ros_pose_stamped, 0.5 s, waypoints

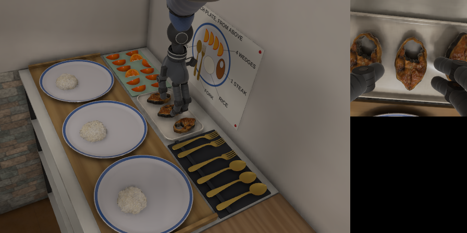R 782 -455 55, 0 0 -100, -42 -91 1, 68, tips 0 -46 176, 15 44 178, -15 44 178. Base. Camera -2 -874 771, 67 34 -66, 54 -84 12
pose: {position: {x: 0.7825, y: -0.4550, z: 0.0549}, orientation: {x: 0.976, y: -0.217, z: -0.001, w: 0.003}}
gripper: {position: 0.0677}
thumb: {thumb_x: 0.0000, thumb_y: -0.0458, thumb_z: 0.1764}
index: {index_x: 0.0152, index_y: 0.0444, index_z: 0.1781}
middle: {middle_x: -0.0152, middle_y: 0.0444, middle_z: 0.1781}
base: {forward: 0.0000, left: 0.0000, turn_left: 0.000}

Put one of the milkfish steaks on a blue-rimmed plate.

pose: {position: {x: 0.7828, y: -0.4599, z: 0.0262}, orientation: {x: 0.977, y: -0.213, z: -0.001, w: 0.002}}
gripper: {position: 0.0499}
thumb: {thumb_x: 0.0000, thumb_y: -0.0371, thumb_z: 0.1759}
index: {index_x: 0.0152, index_y: 0.0382, index_z: 0.1776}
middle: {middle_x: -0.0152, middle_y: 0.0382, middle_z: 0.1776}
